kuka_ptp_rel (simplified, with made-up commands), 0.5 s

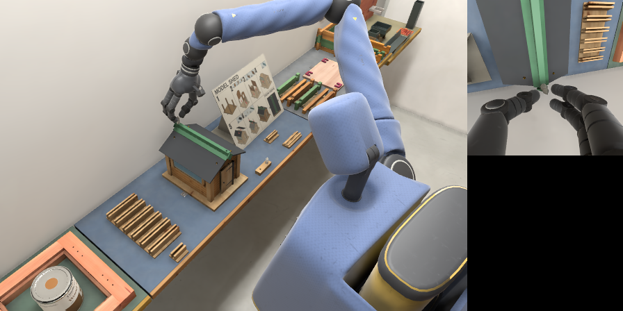R joints 128 28 -108 106 -63 26 83, 749 4 254, 14 26 -95, -4 97 26, 19, tips 0 -21 176, 15 20 178, -15 20 178. Torso joints 507. Base. Camera -148 535 1066, 53 -47 -70, -65 -76 2

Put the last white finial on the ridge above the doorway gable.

PTP_REL {A1 3.73, A2 3.86, A3 -0.98, A4 2.88, A5 -0.89, A6 5.48, A7 -11.35}
GRIP(18.8)
